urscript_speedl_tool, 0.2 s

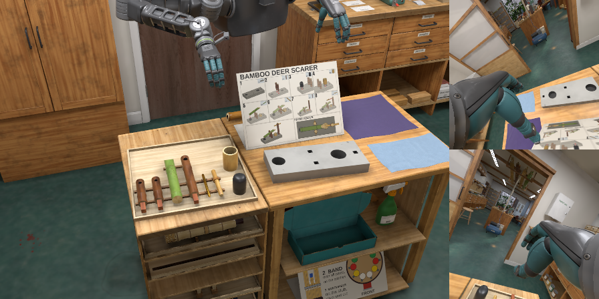R -26 689 1326, 21 84 -50, 7 -52 -85, 46, tips 15 16 125, 21 76 125, 4 77 125, -12 78 122. L 367 626 1570, 0 100 0, -54 0 84, 96, tips 15 12 123, 21 -106 124, 4 -106 125, -13 -107 122. Base. Camera 1786, -1 58 81, 100 2 0

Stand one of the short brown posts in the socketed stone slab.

speedl(in_tool([-0.068, 0.019, 0.099, 0.00, -0.16, 0.68]), a=5) # right
rq_move(158) # right
set_thumb([0.002, 0.039, -0.005]) # right
set_index([0.000, -0.022, -0.002]) # right
set_middle([0.000, -0.017, -0.002]) # right
set_ring([0.000, -0.009, 0.000]) # right
speedl(in_tool([0.000, 0.000, 0.000, 0.00, 0.00, 0.00]), a=5) # left
rq_move(0) # left
set_thumb([0.000, 0.000, 0.000]) # left
set_index([0.000, 0.000, 0.000]) # left
set_middle([0.000, 0.000, 0.000]) # left
set_ring([0.000, 0.000, 0.000]) # left
set_base([0.000, 0.000, 0.00])
